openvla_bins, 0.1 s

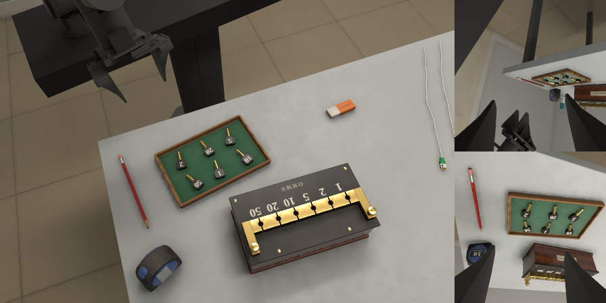R -148 -115 639, 36 77 53, 85 -51 17, 75. L 58 -396 796, -41 89 21, 90 43 -4, 75. Camera 648, -5 -50 -87

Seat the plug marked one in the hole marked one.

138 135 129 127 117 121 255 128 128 128 128 128 128 255
